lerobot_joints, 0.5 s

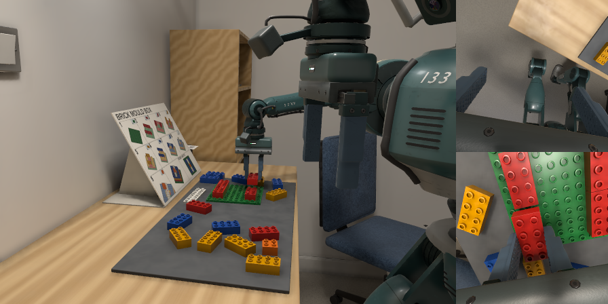R joints 97 95 -106 112 -94 83 -60, 328 -475 65, -1 0 -100, 97 -23 -1, 30. L joints 127 58 -101 120 117 -98 63, 350 226 272, 0 0 -100, 0 -100 0, 110. Torso joints 328. Base. Camera 499 632 368, -8 -98 -20, -100 8 2
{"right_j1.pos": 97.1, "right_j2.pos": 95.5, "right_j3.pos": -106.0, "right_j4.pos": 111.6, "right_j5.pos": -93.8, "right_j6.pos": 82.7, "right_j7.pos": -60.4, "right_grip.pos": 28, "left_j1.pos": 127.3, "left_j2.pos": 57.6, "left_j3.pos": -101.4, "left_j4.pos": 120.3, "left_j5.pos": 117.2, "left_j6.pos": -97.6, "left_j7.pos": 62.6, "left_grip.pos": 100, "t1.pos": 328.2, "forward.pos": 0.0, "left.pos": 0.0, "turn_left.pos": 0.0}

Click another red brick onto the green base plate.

{"right_j1.pos": 95.0, "right_j2.pos": 95.7, "right_j3.pos": -107.7, "right_j4.pos": 111.0, "right_j5.pos": -94.6, "right_j6.pos": 78.0, "right_j7.pos": -61.1, "right_grip.pos": 0, "left_j1.pos": 127.3, "left_j2.pos": 57.6, "left_j3.pos": -101.4, "left_j4.pos": 120.3, "left_j5.pos": 117.2, "left_j6.pos": -97.6, "left_j7.pos": 62.6, "left_grip.pos": 100, "t1.pos": 328.2, "forward.pos": -0.1, "left.pos": -0.1, "turn_left.pos": 0.0}
